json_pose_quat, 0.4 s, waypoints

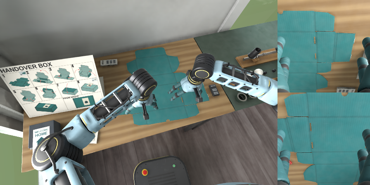R 470 -102 960, 0 0 -100, 2 100 0, 112, tips 19 -66 131, 19 66 131, -19 66 131, -19 -66 131. L 440 116 977, 1 -1 -100, 3 100 -1, 112, tips 19 66 131, 19 -66 131, -19 -66 131, -19 66 131. Base. Camera 221 182 1607, 41 -10 -91, -19 -98 2
{"right": {"position": [0.470, -0.102, 0.960], "rotation": [0.002, -0.010, -1.000, -0.002], "gripper": 0.112, "thumb": [0.019, -0.066, 0.131], "index": [0.019, 0.066, 0.131], "middle": [-0.019, 0.066, 0.131], "ring": [-0.019, -0.066, 0.131]}, "left": {"position": [0.440, 0.116, 0.977], "rotation": [0.005, 0.013, 1.000, -0.003], "gripper": 0.112, "thumb": [0.019, 0.066, 0.131], "index": [0.019, -0.066, 0.131], "middle": [-0.019, -0.066, 0.131], "ring": [-0.019, 0.066, 0.131]}, "base": [0.000, 0.000, 0.000]}

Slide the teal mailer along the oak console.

{"right": {"position": [0.488, -0.084, 0.820], "rotation": [-0.001, -0.010, -1.000, 0.001]}, "left": {"position": [0.392, 0.101, 0.942], "rotation": [0.108, 0.087, 0.989, -0.048]}}
